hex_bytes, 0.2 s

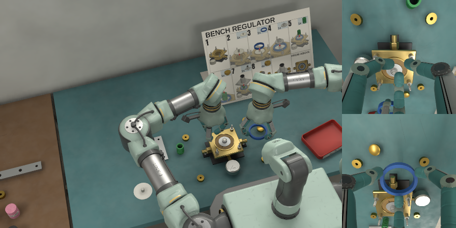R 203 1427 1022, -1 100 0, -26 0 -97, 60, tips 0 -39 146, 33 19 146, -33 19 146. L 41 1413 1010, -1 100 0, -71 0 71, 19, tips 0 19 145, 15 -9 145, -14 -8 144. Base. Camera 1523, -6 79 61, 100 7 0

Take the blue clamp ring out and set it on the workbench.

97B76990C800800800AE780080080080080080080080080073F7417E6800800800D9680080D8088167F980A7EE7F480D800800800
